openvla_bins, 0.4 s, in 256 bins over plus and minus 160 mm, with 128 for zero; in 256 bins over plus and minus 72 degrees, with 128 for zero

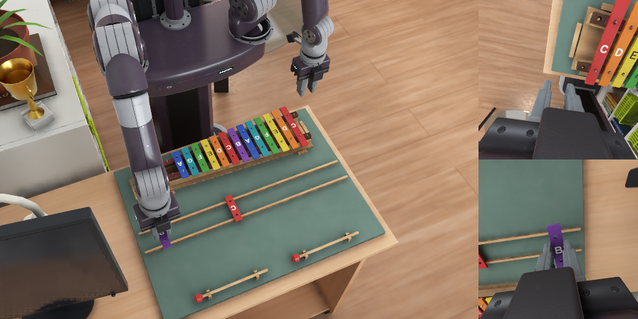R -190 174 1199, -3 58 81, -90 34 -28, 19. L 194 -206 1437, -2 56 83, -92 33 -24, 25. Base. Camera 1189, 1 -56 -83

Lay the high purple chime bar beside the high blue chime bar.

129 52 181 128 130 128 0 128 128 128 128 128 128 67 128 128 128
